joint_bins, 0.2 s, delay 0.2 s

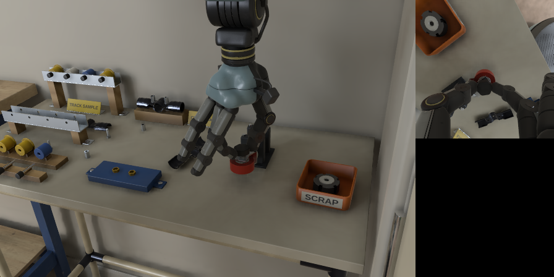R joints 33 42 45 107 -40 47 -142, 699 -1 89, 1 0 -100, -100 9 -1, 24, tips 0 -25 175, 30 115 166, 0 22 178, -30 114 166. Torso joints 515. Camera 272 -559 500, 46 74 -49, 83 -56 -6

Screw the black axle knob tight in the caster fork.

116 123 111 128 144 123 188 15 128 128 128 128 127 129 128 128 128 128 124 131 128
